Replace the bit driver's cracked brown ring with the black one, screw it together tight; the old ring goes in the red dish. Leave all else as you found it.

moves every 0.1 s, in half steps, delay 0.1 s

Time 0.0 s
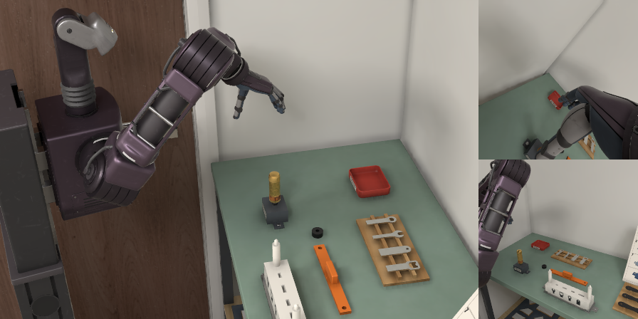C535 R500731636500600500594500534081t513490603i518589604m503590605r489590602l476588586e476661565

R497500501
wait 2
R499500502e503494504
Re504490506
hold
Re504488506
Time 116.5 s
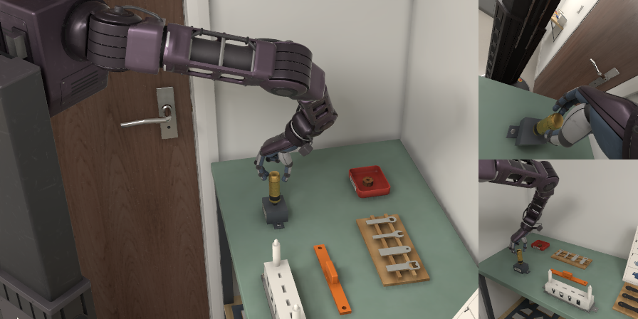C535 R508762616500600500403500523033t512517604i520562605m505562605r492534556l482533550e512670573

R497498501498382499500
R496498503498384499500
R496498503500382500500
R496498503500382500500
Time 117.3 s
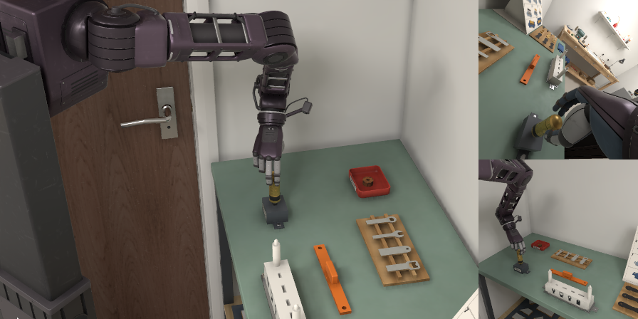C535 R509762616500600500494500400033t512517604i520562605m505562605r492534556l482533550e506667600

R498498499500384500500e502478505
R496498498500382500500e509488486
R498500499500384500500t500502500i500497500m501498500e518498462
R497500501503384499500t500505500i500495500m501496500e523508440
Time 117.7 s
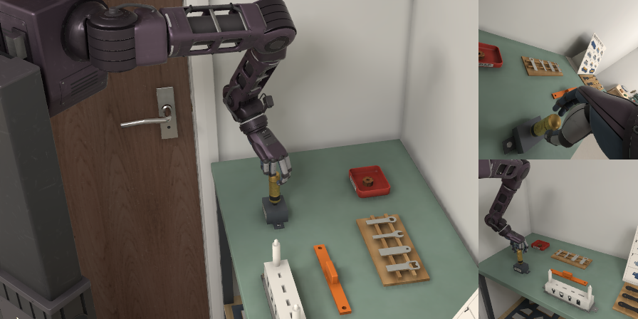C535 R509762616499600499572500431033t512517604i520562605m505562605r492534556l482533550e507663601

R497500501503386499500i500494500m500496500e527512418
R497498501503418499500t500505500i500494500m500496500e520512430
R497498501501464498500t500504500i500494500m500496500
R499500502501492498500t500499500i500499500m500496500
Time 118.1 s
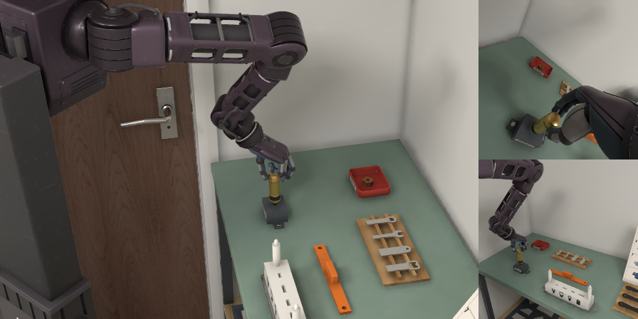C535 R508762616500600500600500501024t513521605i520557606m505558605r492534556l482533550e511664587

R498500504m500496500
Rm500496500
Rm500495500
R500500500500530500500t501508499i499495499m500498499e499510497
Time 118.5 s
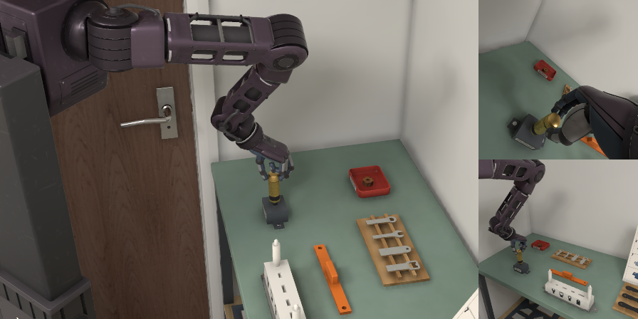C535 R508762616500600500600500505022t512520605i520556606m505553605r492534556l482533550e511665587

R500500500500574500500t501516496i499491498m499495498r500500498l500500498
R497500501500602500500t501515497i499493498m500497498l501500498
R496500500500612500500t503515496i499492498m500495498r500500497e484504548
R497498501500614500500t505517495i498491497m500494497l501500498e484492554
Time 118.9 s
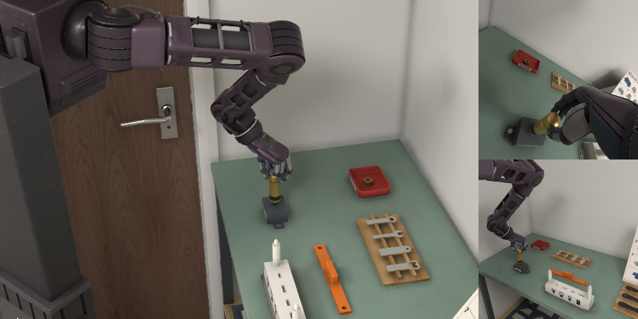C535 R509762616500600500592500461018t510523604i521554606m505552605r492534554l482533549e510669588

R499498502500614500500t505519494i498489497m499493497r500500498e485490546
R499498502500614500500t506521493i498488496m499492496r500500498l500500498
R502498501500614500500t506524491i498486495m500491495r500500498l500500498e495510506
R501498498500614500500m500490495r500500498e498510499
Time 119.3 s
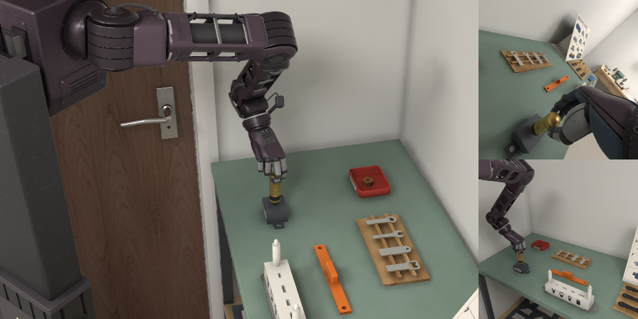C535 R508762616500600500533500405017t510523604i521554606m505551604r492533552l483533547e507668597

R502498501501612498500t506525491i497486495m500491496r500500498l500500498
R503498499501614498500t507524491r500500498
R501498498500614500500
R501500498500614500500
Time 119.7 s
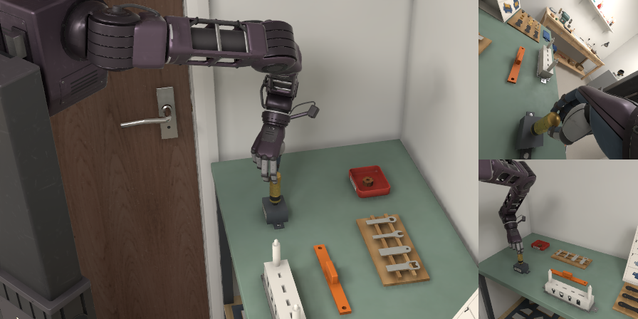C535 R508762616500600500452500412016t510524604i521554605m505551604r492533549l482533545e507671594

R502500496501614498500r499501499l500501499
R500498496499612497500
R500500496498614499500
R500500496500616500500
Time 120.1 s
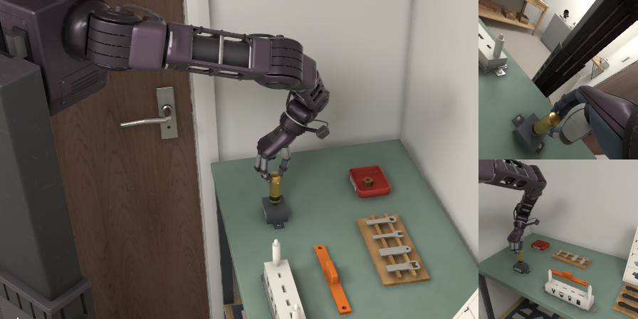C535 R508762617500600500403500476016t511524604i521554605m505551604r492534548l482534544e510674582

R499498493501614498500t507525490i497485494r500501499l500501499
R499498493501614498500
R498500495500614500500
R496500494500600500500
